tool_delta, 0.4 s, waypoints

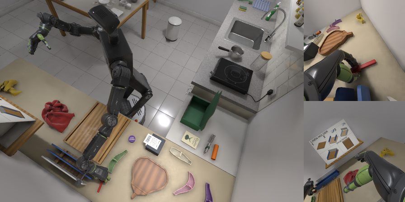R -667 786 811, 33 48 -81, -94 9 -33, 96, tips 15 -12 123, 21 106 124, 4 106 125, -13 107 122, -28 104 102. L -226 1224 74, -2 98 -21, -97 3 23, 22, tips 15 -28 125, 23 -65 125, 6 -66 125, -10 -40 67, -21 -39 60. Base. Camera 1240, 8 86 50, 100 -9 0

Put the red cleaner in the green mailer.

R500501501 L499502505500500500481t504465484i498516494m499516493r500500497l500500497 B500500500
